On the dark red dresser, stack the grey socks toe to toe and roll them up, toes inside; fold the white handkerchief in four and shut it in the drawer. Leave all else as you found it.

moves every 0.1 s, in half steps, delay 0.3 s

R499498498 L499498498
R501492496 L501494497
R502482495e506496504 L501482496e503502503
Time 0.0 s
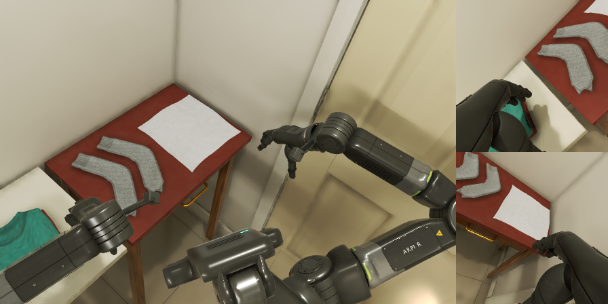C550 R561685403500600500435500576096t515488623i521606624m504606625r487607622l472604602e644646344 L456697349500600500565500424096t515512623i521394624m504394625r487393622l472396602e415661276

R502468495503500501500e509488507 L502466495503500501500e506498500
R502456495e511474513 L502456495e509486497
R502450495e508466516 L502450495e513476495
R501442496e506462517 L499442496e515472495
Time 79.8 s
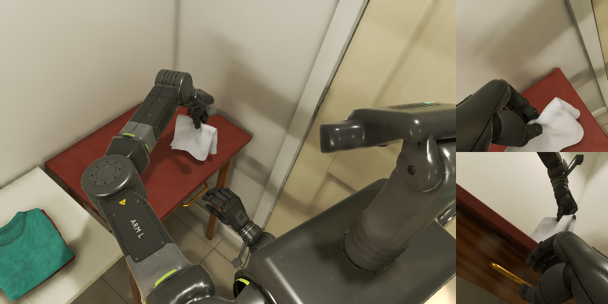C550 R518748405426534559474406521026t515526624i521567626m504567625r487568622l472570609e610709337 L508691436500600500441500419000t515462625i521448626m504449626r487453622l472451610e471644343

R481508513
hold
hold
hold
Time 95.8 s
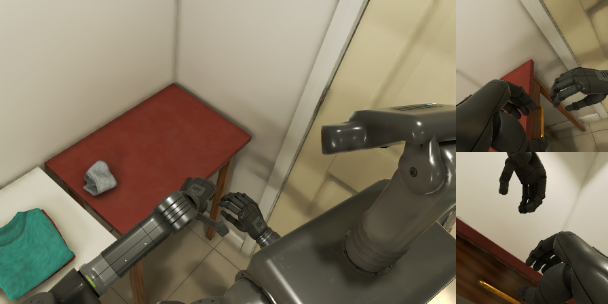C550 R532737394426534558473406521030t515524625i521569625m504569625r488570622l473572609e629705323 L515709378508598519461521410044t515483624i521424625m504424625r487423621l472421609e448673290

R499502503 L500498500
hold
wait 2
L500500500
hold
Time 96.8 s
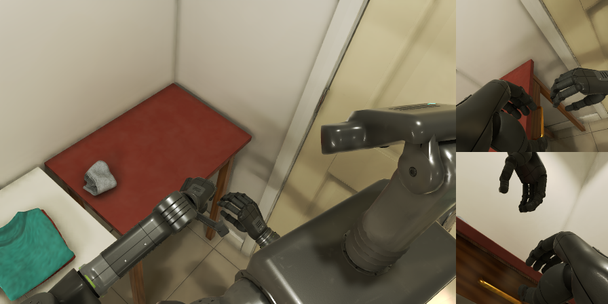C550 R532737394426534558473406521030t515524625i521569625m504569625r488570622l473572609e629705324 L515709378508598519461521410044t515483624i521424625m504424625r487423621l472421609e448673290

hold
hold
hold
hold
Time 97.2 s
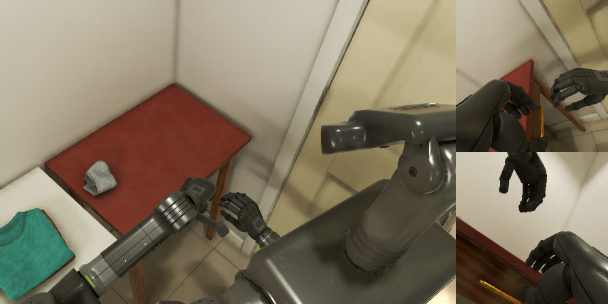C550 R532737394426534558473406521030t515524625i521569625m504569625r488570622l473572609e629705324 L515709378508598519461521410044t515483624i521424625m504424625r487423621l472421609e448673290

done
